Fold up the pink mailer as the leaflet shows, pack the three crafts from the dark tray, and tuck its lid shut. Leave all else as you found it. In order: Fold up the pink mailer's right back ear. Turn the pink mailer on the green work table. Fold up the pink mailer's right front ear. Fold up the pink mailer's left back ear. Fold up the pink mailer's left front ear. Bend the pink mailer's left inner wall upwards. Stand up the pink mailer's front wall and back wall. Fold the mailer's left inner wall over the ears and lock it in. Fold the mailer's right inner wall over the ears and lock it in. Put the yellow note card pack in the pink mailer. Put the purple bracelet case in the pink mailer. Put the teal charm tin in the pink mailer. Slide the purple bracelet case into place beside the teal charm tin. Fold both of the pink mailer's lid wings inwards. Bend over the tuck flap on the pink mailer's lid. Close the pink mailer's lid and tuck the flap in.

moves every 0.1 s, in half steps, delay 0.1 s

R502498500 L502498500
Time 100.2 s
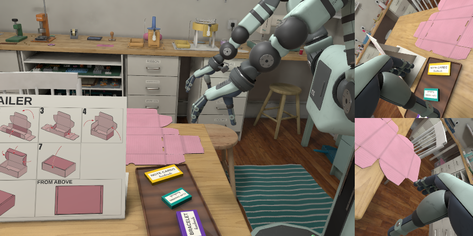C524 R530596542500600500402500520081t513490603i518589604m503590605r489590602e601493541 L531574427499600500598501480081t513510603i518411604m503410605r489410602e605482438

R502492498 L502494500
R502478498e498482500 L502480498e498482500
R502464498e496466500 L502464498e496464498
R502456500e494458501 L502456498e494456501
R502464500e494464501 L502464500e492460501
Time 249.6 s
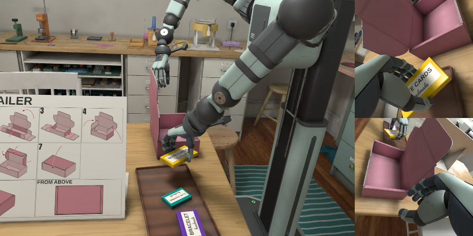C524 R495587536523597490458501409027t513520604i518559605m503559605r489559602e520482588 L512606439500600500576500435050t513493604i517430605m503430605r489430602e560504391

L511462605498448498500
L499482600498454498500
L492494587500460500500e391496588
L491500577500464500500e393496608
L490502571500466500500e397490632
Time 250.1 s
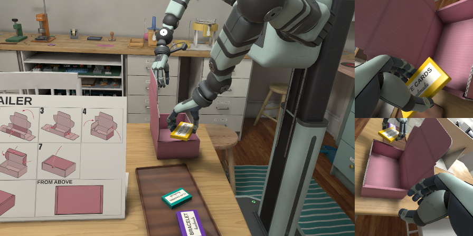C524 R495588536524597490458501409027t513520604i518559605m503559605r489559602e520482588 L513599463501600499596499471050t513493604i517430605m503430605r489430602e543499404

L488506569500466500500
L486510569500466500500
L482514572500464500500
L477524586500456500500
L477538584500456502500
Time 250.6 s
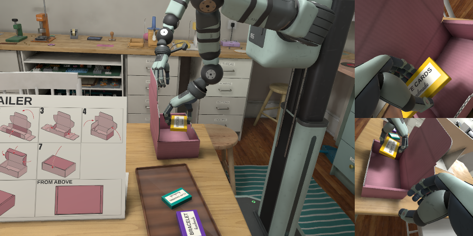C524 R495588537524597490458500409027t513520604i518559605m503559605r489559602e520482588 L508602482501600500600499501050t513493604i517430605m503430605r489430602e521499443

L484556552500472502500
L491570515e494572521
L493578495e499576490
L493574491e499566492
L498552496e504544500
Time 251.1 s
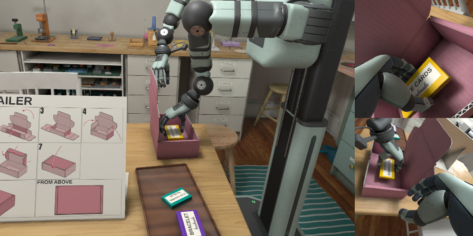C524 R495587536524597490458500409027t513520604i518559605m503559605r489559602e520482588 L504619491501600500598499518050t513493604i517430605m503430605r489430602e518516462

L502528500
L502508500
hold
hold
L502500498500498500500t500489500i500505500m500503500
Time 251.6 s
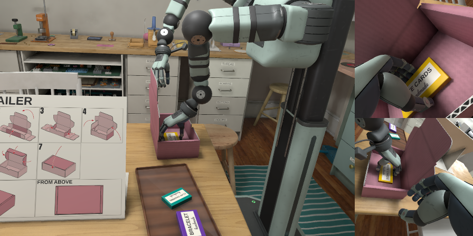C524 R495588537524597490458500409027t513520604i518559605m503559605r489559602e520482588 L503625491500600500598500518050t513493604i517430605m503430605r489430602e519522462

Lt500495500i500502500m500502500r500501500
Lt500501500i500499500m500499500r500499500
hold
Li500499500m500499500r500499500
Lt500501500i500499500m500499500r500498500
Lt500502500i500498500m500497500r500497500
Lt500505500i500493500m500493500r500493500
